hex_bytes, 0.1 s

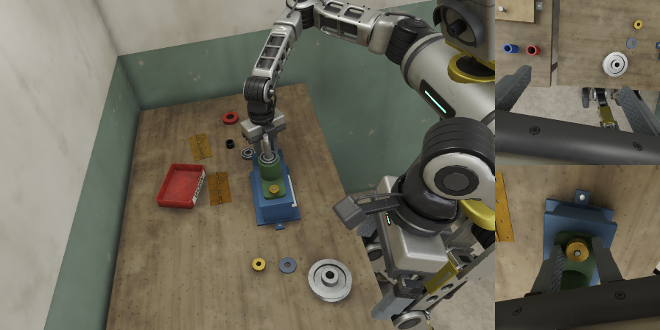R -48 759 783, 0 100 -4, 88 2 47, 37. L 103 480 258, -28 96 1, 4 0 100, 110. Base. Camera 1648, -10 71 70, 99 14 0

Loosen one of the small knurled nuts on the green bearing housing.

7FF7FF8067FE8017F5FFF800800800800800800000800800800
